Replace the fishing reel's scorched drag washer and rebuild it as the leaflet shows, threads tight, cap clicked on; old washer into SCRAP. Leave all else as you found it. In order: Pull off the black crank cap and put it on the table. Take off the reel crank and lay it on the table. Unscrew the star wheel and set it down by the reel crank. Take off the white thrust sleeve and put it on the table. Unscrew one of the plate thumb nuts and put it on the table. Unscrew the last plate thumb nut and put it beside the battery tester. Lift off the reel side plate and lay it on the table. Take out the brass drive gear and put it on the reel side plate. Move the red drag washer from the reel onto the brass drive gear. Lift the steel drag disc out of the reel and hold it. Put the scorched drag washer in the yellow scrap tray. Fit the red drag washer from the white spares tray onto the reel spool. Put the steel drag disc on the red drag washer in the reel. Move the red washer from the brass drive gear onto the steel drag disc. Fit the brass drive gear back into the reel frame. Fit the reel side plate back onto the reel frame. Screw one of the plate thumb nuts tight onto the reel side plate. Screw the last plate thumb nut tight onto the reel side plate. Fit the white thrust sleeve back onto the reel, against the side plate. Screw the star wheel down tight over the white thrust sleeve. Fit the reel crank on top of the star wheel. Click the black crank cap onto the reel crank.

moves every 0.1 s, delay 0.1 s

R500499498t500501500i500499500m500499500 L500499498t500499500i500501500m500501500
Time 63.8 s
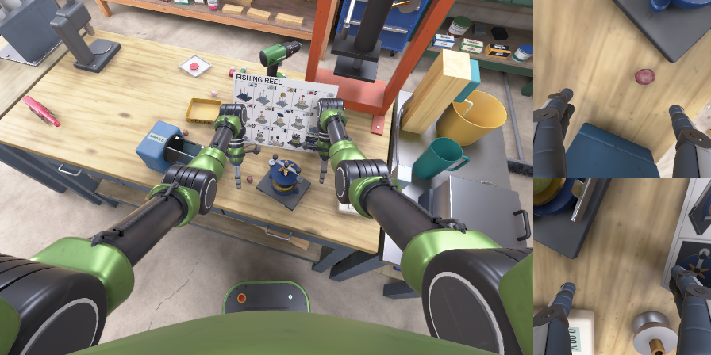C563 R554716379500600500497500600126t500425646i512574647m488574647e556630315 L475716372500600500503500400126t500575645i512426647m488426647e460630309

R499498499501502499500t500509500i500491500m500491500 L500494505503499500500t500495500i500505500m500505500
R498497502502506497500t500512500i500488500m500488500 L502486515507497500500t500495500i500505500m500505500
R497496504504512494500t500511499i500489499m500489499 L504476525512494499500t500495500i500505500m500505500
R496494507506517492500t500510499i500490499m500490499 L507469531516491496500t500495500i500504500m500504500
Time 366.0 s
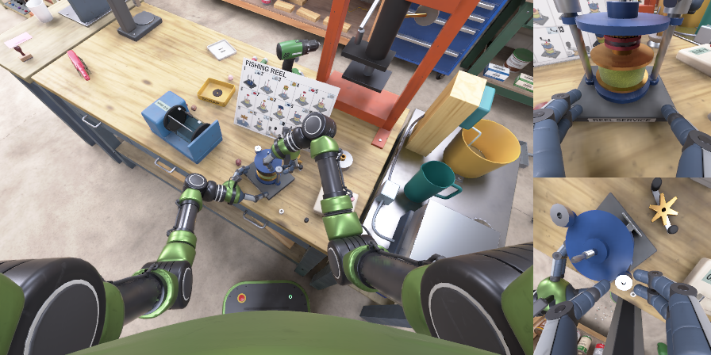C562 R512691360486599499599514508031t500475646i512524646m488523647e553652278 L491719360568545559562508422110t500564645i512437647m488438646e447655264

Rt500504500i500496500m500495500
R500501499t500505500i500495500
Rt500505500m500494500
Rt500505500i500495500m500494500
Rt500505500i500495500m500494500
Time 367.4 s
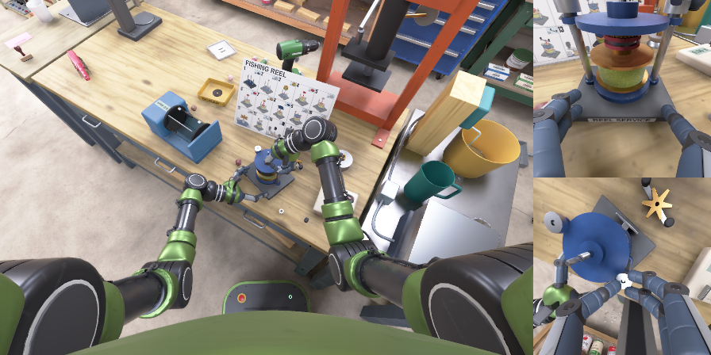C562 R512691359486599502598514487006t500490642i512516646m488510645e553654273 L491719360568545559562508422109t500563645i512437647m488437646e446655264

R498501501500539500500
R498502500500540500500
R498502500500540500500
R498502500500541500500
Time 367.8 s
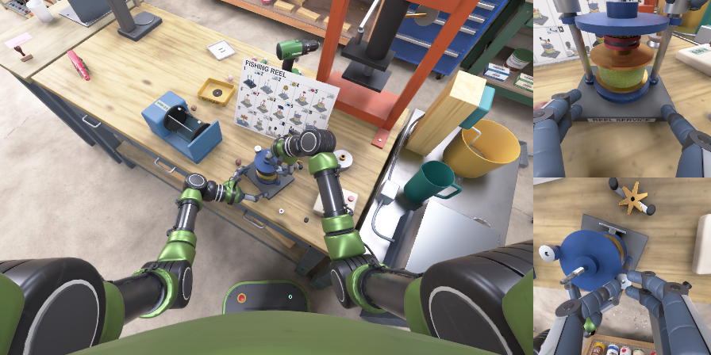C562 R512691360488599506588514454006t500490642i512515646m488511645e554655267 L491719360568545559562508422109t500563645i512437647m488437646e446655264

R498502500500541500500
R498503501500539500500
R499503502501529500500
R500503502501518500500
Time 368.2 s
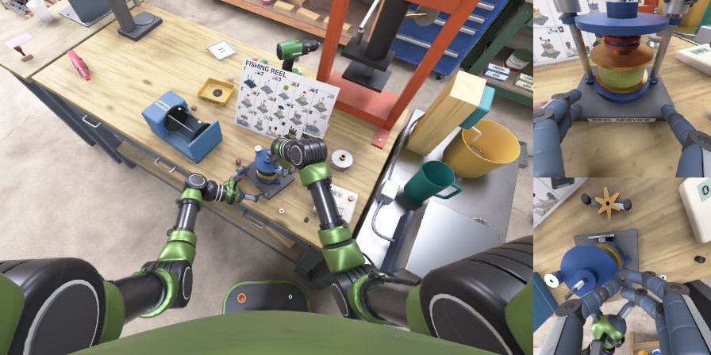C562 R512691360491599510562513423001t500489643i512516645m488499640e555656261 L491719361568545559562508422109t500563645i512437647m488437646e447655264

Rt500524485m500495497
hold
hold
hold
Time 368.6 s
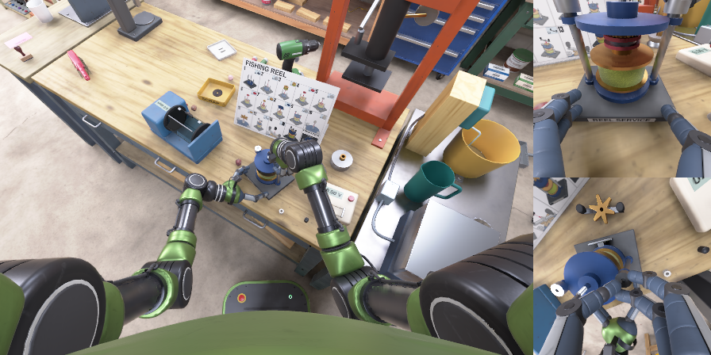C562 R512691360493599512554514417000t500490642i512516645m488497639e554656260 L491719360568545559562508422109t500563645i512437647m488437646e447655264

R501503500500498500500t500523487m500495498
R501503500500495500500t500515492i500483494m500502501
R501503500500492500500t500499500i500497499m500516506
R501503500500491500500t500487503i500506501m500524507
R500502500500492500500t500484503i500509501m500523505
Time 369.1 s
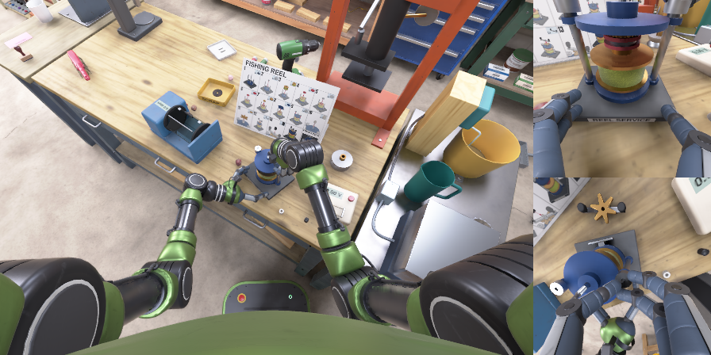C562 R512691360492599512558514420003t500490642i512516645m488503641e555656260 L491719360568545559562508422109t500563645i512437647m488437646e447655264

R500502500499493500500i500509502m500523506
R500503499499495500500t500495501m500523506
Ri500501500m500524506
Rm500525506
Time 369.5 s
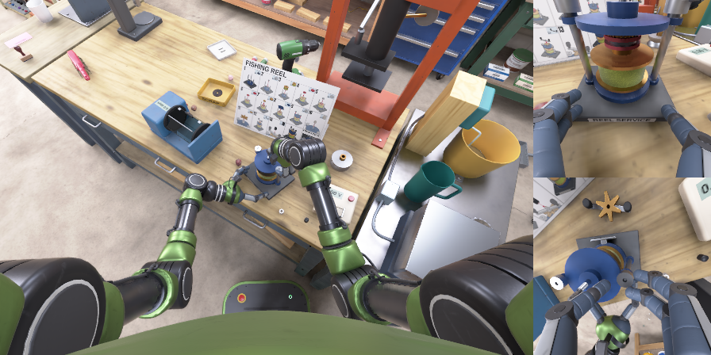C562 R512690360491599511563515424026t500475645i512525647m488512642e555656261 L491719360568545559562508422110t500564645i512437647m488438646e447655264

Rm500516504
Rm500497500
Rm500491499
R500500500500499500500
